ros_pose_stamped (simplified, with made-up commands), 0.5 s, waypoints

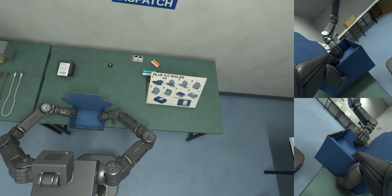R 440 -78 813, 0 9 -100, 1 100 9, 21, tips 12 23 104, 18 56 105, 3 56 105, -11 52 102, -23 54 92. L 446 150 843, 0 -27 -96, 1 96 -27, 15, tips 13 -30 103, 17 -57 105, 3 -59 104, -10 -59 102, -23 -59 91. Base. Camera 96 -260 2227, 36 -10 -93, 3 -99 12
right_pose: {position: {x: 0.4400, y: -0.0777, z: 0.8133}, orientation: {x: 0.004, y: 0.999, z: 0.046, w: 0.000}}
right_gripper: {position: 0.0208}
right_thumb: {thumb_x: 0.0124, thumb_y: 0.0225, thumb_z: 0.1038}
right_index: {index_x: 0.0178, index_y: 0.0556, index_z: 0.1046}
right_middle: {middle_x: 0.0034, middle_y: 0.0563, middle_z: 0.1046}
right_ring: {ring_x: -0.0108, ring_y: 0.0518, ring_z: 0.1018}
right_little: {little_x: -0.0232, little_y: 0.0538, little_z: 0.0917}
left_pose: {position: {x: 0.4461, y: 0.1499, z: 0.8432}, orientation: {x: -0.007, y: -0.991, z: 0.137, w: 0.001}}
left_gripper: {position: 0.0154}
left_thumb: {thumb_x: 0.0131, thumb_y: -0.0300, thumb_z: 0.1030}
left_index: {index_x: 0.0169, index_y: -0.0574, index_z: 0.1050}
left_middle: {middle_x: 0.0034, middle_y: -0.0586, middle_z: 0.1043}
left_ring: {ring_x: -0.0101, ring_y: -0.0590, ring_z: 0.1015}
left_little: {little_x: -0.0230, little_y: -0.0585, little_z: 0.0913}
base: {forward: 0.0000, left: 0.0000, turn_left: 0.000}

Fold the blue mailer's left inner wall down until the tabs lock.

right_pose: {position: {x: 0.4388, y: -0.0762, z: 0.8829}, orientation: {x: 0.007, y: 0.999, z: 0.049, w: -0.001}}
right_gripper: {position: 0.0266}
right_thumb: {thumb_x: 0.0125, thumb_y: 0.0199, thumb_z: 0.1047}
right_index: {index_x: 0.0178, index_y: 0.0581, index_z: 0.1056}
right_middle: {middle_x: 0.0034, middle_y: 0.0587, middle_z: 0.1051}
right_ring: {ring_x: -0.0108, ring_y: 0.0597, ring_z: 0.1018}
right_little: {little_x: -0.0232, little_y: 0.0605, little_z: 0.0917}
left_pose: {position: {x: 0.4464, y: 0.1484, z: 0.8427}, orientation: {x: -0.005, y: -0.991, z: 0.136, w: 0.001}}
left_gripper: {position: 0.0008}
left_thumb: {thumb_x: 0.0170, thumb_y: -0.0582, thumb_z: 0.0886}
left_index: {index_x: 0.0166, index_y: -0.0394, index_z: 0.0988}
left_middle: {middle_x: 0.0037, middle_y: -0.0528, middle_z: 0.1023}
left_ring: {ring_x: -0.0100, ring_y: -0.0561, ring_z: 0.1007}
left_little: {little_x: -0.0232, little_y: -0.0576, little_z: 0.0919}
base: {forward: 0.0000, left: 0.0003, turn_left: -0.001}
